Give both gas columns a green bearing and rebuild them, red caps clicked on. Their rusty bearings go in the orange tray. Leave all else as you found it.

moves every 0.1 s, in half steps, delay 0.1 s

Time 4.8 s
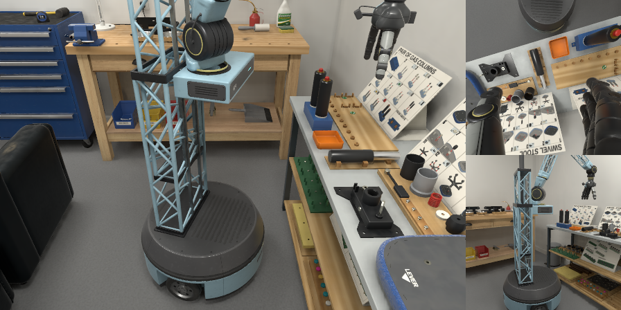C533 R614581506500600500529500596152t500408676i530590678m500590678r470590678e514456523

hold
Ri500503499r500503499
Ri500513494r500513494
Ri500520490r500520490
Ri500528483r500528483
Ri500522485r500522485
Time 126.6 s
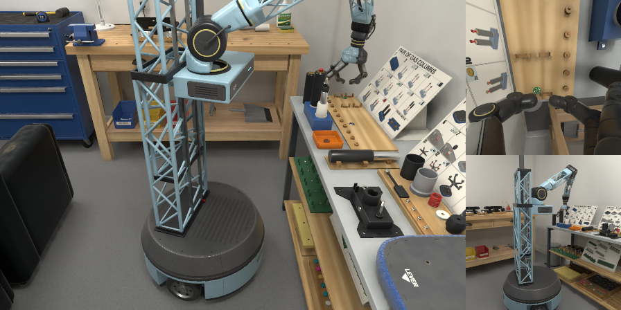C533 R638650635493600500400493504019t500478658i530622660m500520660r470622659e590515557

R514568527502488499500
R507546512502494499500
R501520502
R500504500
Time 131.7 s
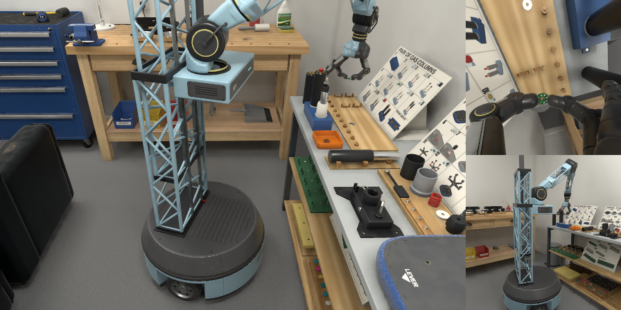C533 R632632617495600502407494536015t500479657i530613666m500517660r470613666e576494544

R453440422500528503500
R451444422498524501500e430436451
R448450421498518501500e427440453
R442454421500512503500
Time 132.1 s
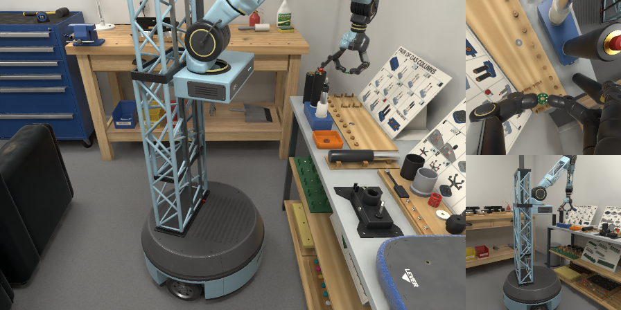C533 R624621602496600503414495551015t500479657i530613666m500517660r470613666e565483536

R438458422
R436462423
R432466424
R427472428
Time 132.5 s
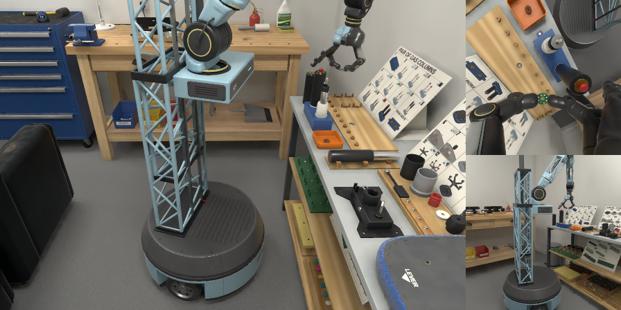C533 R609612583495600503416494554015t500479657i530613666m500517660r470613666e543468526

R425480432
R430490441
R448498457
R469504476
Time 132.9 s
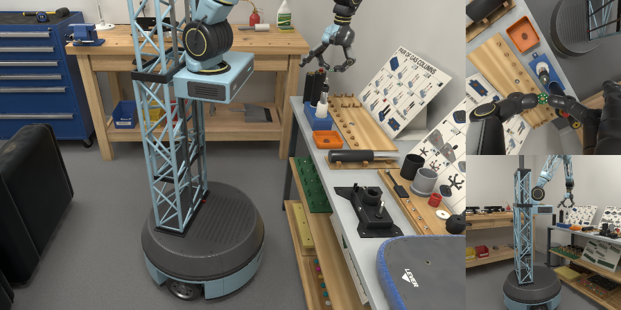C533 R595609570495600503416494554015t500479657i530613666m500517660r470613666e527461524

R487504490
hold
hold
hold
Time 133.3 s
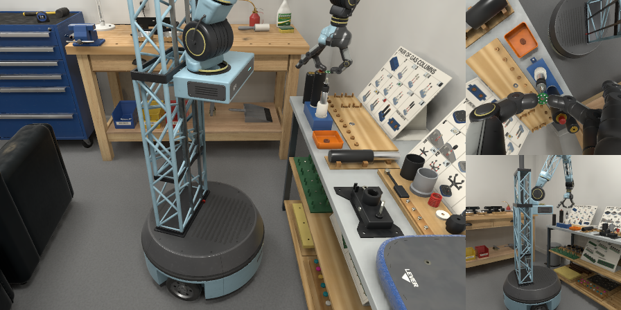C533 R594610569494600503416494554015t500479657i530613666m500517660r470613666e526460523

hold
R500502500
R500510500
R501518502
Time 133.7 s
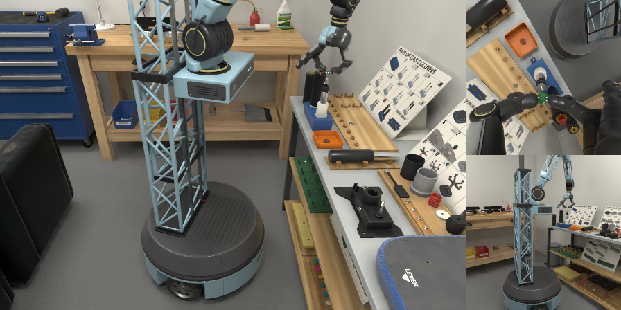C533 R594611569494600503416494554015t500479657i530613666m500517660r470613666e527461523

R501524502
R500526500
R500528500
R500528500
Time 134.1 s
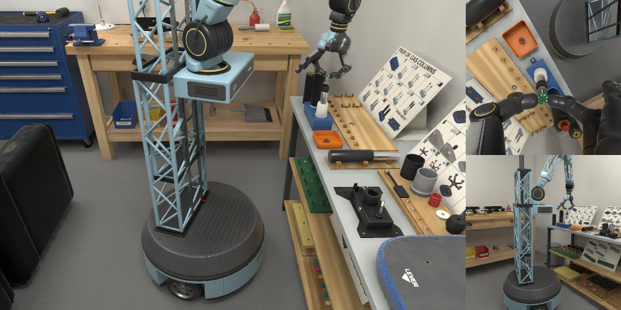C533 R594616569494600503416493554015t500479657i530613666m500517660r470613666e532463522

R500526500
R500520500
R500512500
hold
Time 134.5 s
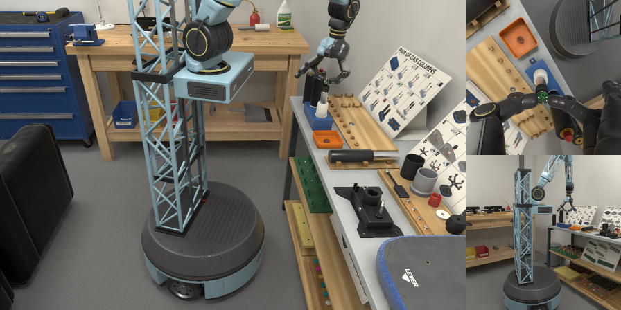C533 R594620569494600503416493554015t500479657i530613666m500517660r470613666e535465522

hold
hold
hold
hold
hold
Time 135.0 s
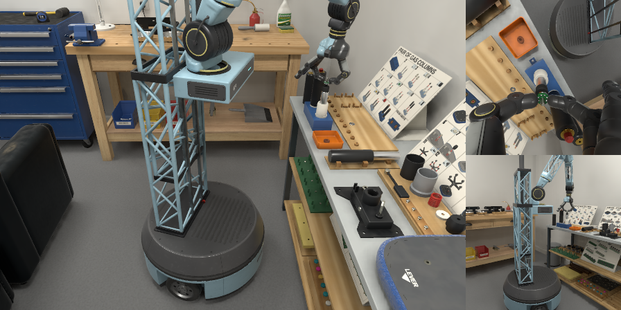C533 R594620569494600503416493554015t500479657i530613666m500517660r470613666e536465522

hold
R500502500m500498499
Rm500499500
Rt500499500m500501500
hold
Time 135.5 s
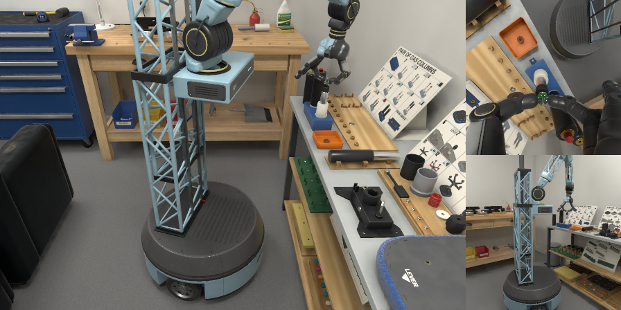C533 R594621569494600503416494554015t500479657i530613666m500517660r470613666e536465522

Rt500498500
R500500500t500498500m500502500
R500486500t500497500m500504500
R501470502500502497500
R503460508500506497500i500506496m500503500r500506496
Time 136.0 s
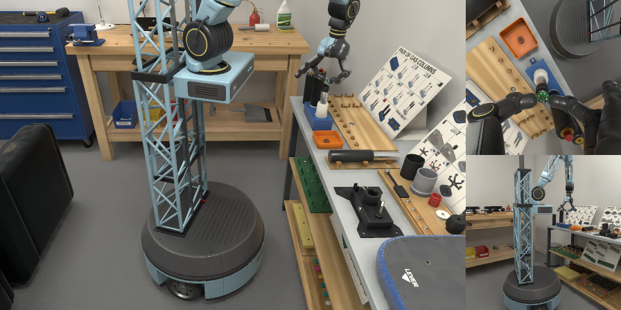C533 R594619569495600503416494554021t500476657i530613666m500520660r470613666e535465522

R508458519499510498500i500509493r500508494
R524462537497516500500i500508493r500508493
R538472554499524498500i500505495r500505495
R550492557499530498500i500503497
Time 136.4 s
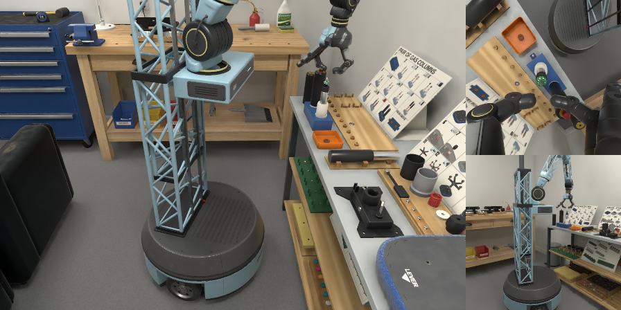C533 R599610577497600503424496564024t500475657i530618663m500522660r470619662e531462528

R559516548499534498500i500503497r500506495
R562540533499538498500
R564560516499542498500i500503497r500504497
R560578498499546498500i500505496r500503497
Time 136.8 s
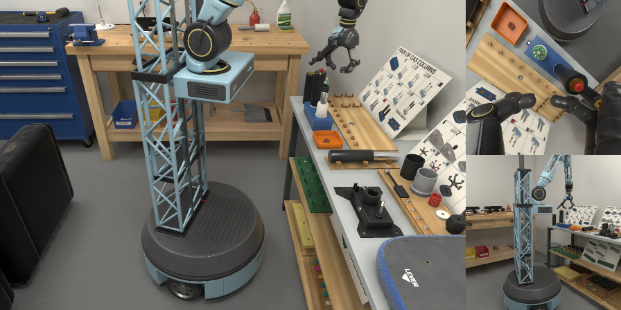C533 R611617585498600502445497583024t500475657i530616664m500522660r470623658e546469533

R556588484498550497500
R549590474498552497500i500505496
R544590468498550497500i500505496
R539594462498548497500i500504496
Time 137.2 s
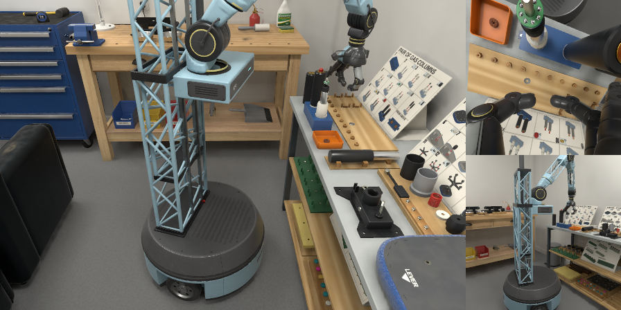C533 R621634582498600501475498597024t500475657i530621661m500522660r470625657e557477537

R533594458498546497500
R526590459499540496500i500504496
R523584461500534497500
R514566473500524497500
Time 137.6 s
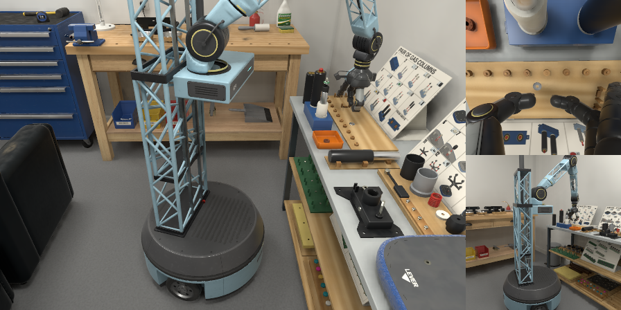C533 R629655573499600500509500600024t500475657i530621660m500522660r470625657e573491541

R506544482499514498500
R501518492
R500506497
hold
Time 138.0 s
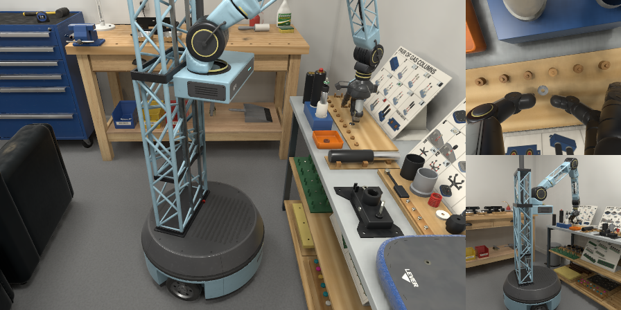C533 R630661571500600500516500599024t500475657i530621660m500522660r470625657e576494542

hold
R498508501
R498518501
R500524500i500505496
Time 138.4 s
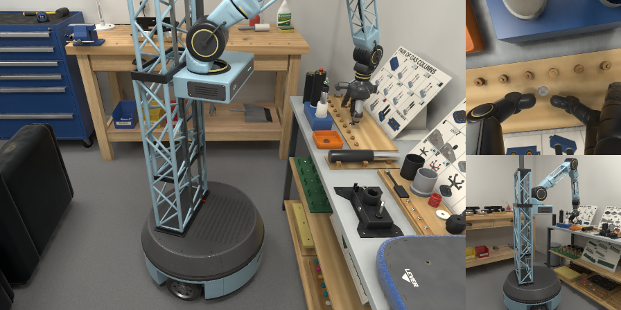C533 R630663571500600500516500599024t500475657i530621660m500522660r470625657e576494542

R500524500
R500524500i500503497
R500522500
R500512500
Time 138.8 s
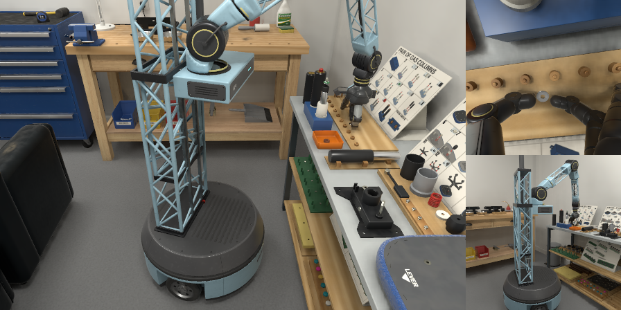C533 R630668571500600500516500599024t500475657i530625657m500522659r470625657e579499543

Rt500500501
Rm500501501
hold
Rm500501502
Rt500501501m500500501
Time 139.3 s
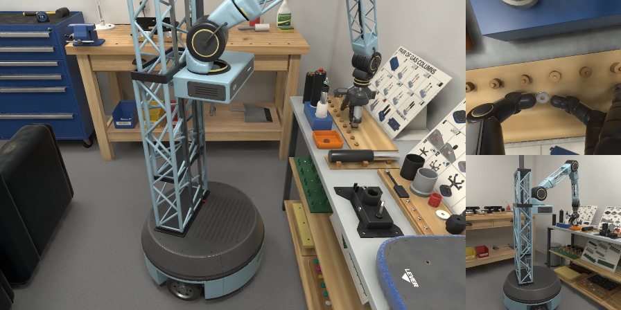C533 R630668571500600500516500599024t500475657i530625656m500522659r470625657e579499544

Rt500505501m500496501
R500502500
Rm500496500
Rt500503500m500495500
Rt500499500i500499501m500499500r500499501
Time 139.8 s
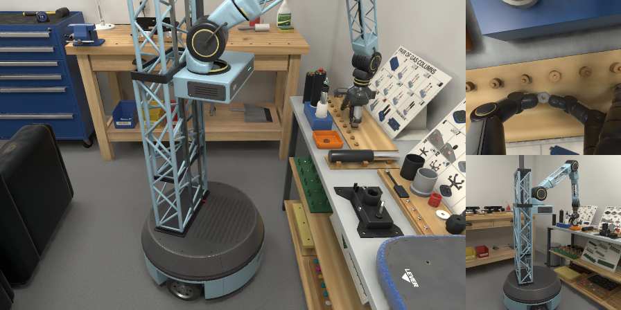C533 R630668571500600500516500599017t500479658i530625656m500519660r470625657e579499544

Ri500495504m500498499r500495504
Rt500500499i500493506r500493506
R499502498i500493506m500497499r500492506
Rt500501500i500494505r500493505
R499498498i500493505r500494505
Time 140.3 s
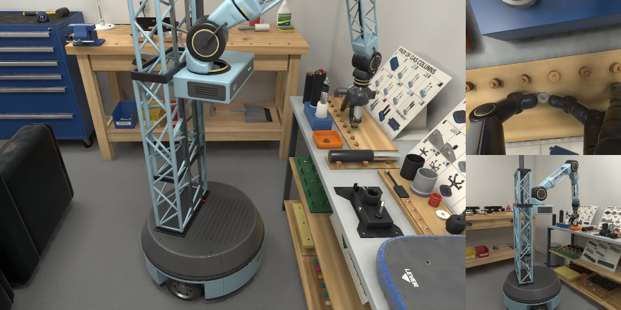C533 R630668571500600500516500599017t500478657i530620661m500518660r470619661e579499543

R499486498
R499466498
R497438500
R496414501
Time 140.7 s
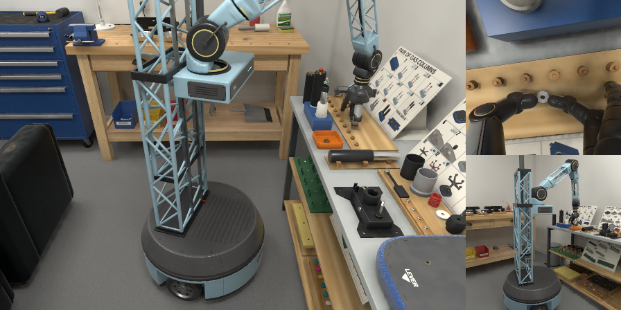C533 R630665571500600500516500599016t500478658i530614665m500518660r470615665e577496543

R494400499
R490396500
R486394498501492502500
R482394499501480502500
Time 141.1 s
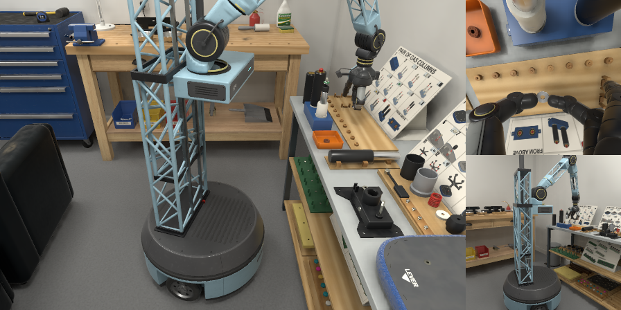C533 R628642571500600500515500599016t500478658i530614665m500518660r470614666e562480538

R476396499500464503500
R472402500498450501500
R466410499498442501500
R459420500500438503500
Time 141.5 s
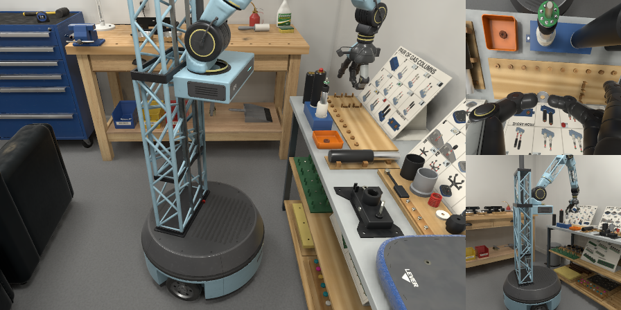C533 R623621571501600500485500599016t500478658i530614665m500518660r470614666e547469533

R452432500500438503500
R444442501501442502500
R436458500501446502500
R430474499501448502500
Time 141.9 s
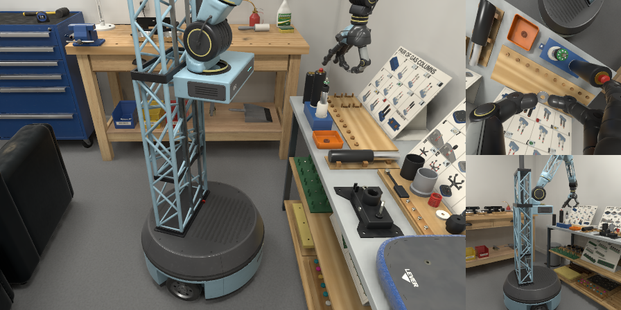C533 R612607570501600500445501583016t500478658i530614665m500518660r470614666e532461530

R426498500500452503500
R426518500500456503500
R445528498501468502500
R468526498500480500500
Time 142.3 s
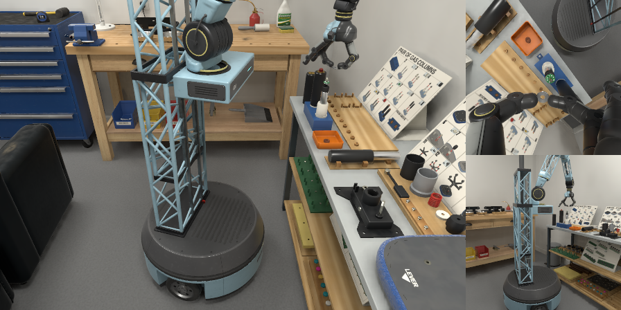C533 R597607570500600500420500560016t500478658i530614665m500518660r470614666e523458529

R486516501
hold
R500500500501500502500
hold
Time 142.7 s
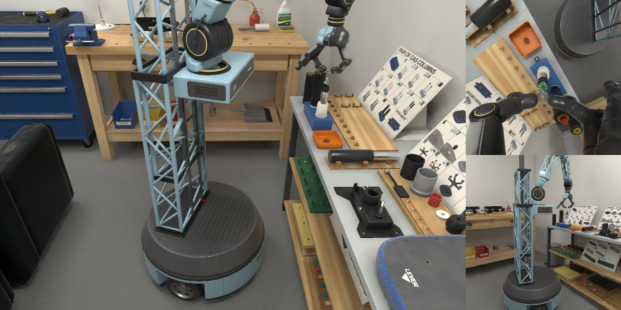C533 R594610570500600500416500555016t500478658i530614665m500518660r470614666e524458529

hold
hold
hold
R500512500
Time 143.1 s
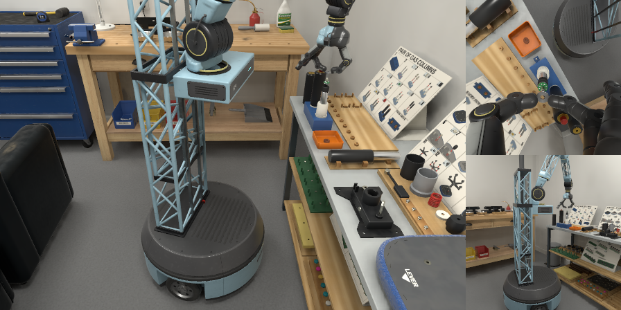C533 R594610570500600500416500555016t500478658i530614665m500518660r470614666e524458529

R500524500
R500530500
R500532500
R500530500
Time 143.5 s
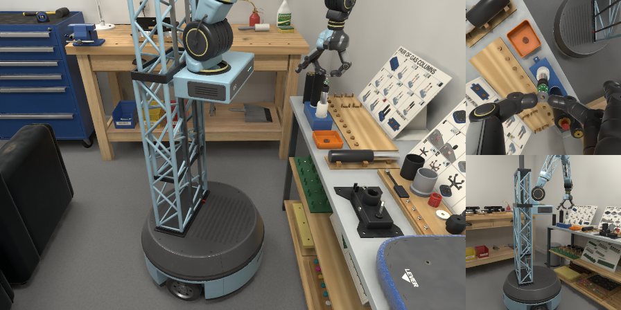C533 R594615570500600500416499555016t500478658i530614665m500518660r470614666e529461528

R500526500
R499516498
hold
hold
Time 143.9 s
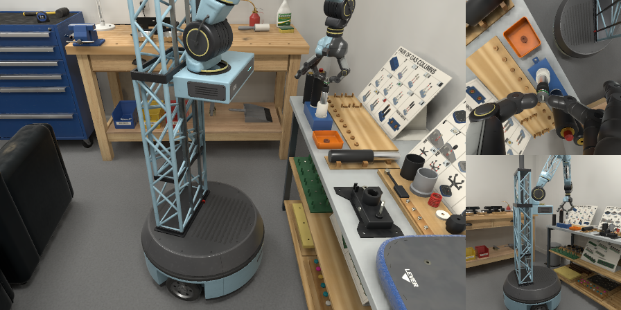C533 R594620570500600500416499555016t500478658i530614665m500517659r470614666e532462528

Rt500502499i500499501
hold
hold
hold
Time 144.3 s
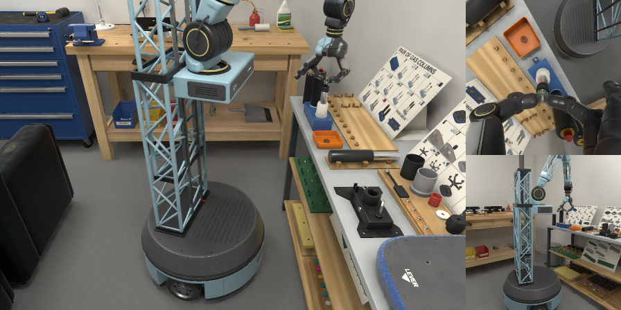C533 R594620570500600500416500555015t500479658i530613666m500517659r470614666e532462528

hold
hold
R500500500t500501500
R500502500m500499500
Rt500499500m500501500
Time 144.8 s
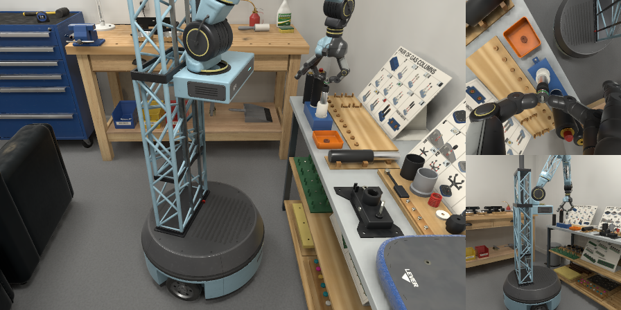C533 R594620570500600500416500555015t500479658i530613666m500517660r470614666e532462528

hold
Rt500498500m500502500
R500498500t500497500i500503498m500503500r500502498
R500486500t500494500i500507495m500507500r500506495
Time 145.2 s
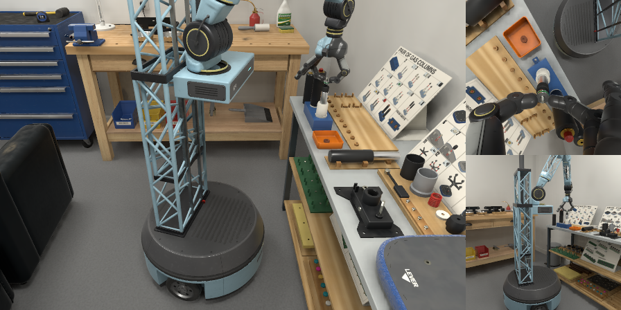C533 R594620570500600500416500555018t500478658i530613666m500519660r470614666e532462528

R501472502t500491500i500509493m500509500r500508493
R500464513t500489500i500508494m500511500r500508494
R500468528t500489502m500512502r500505496
R499476560t500488508i500503497m500512507r500503498
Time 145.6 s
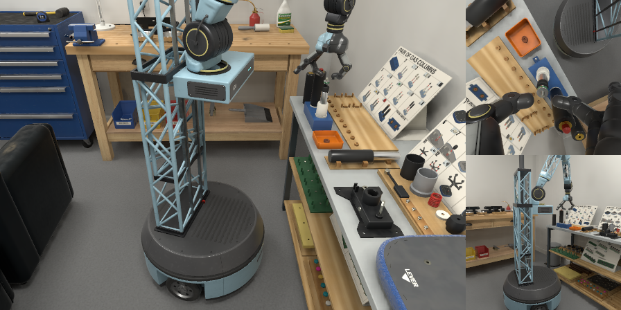C533 R594614572500600500416500555037t500468658i530622659m500529660r470623659e528460529

R500486587t500489511m500511511r500501499
R499496605t500494507m500507508
R500504610i500501499
R497510609t500499502
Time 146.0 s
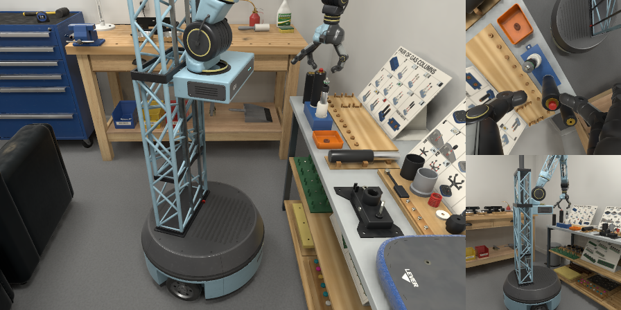C533 R593612590500600500416500555061t500457667i530624657m500542670r470624657e533461537

R499514608t500499501
R499518608t500501499
R499522605
R499530598t500500499
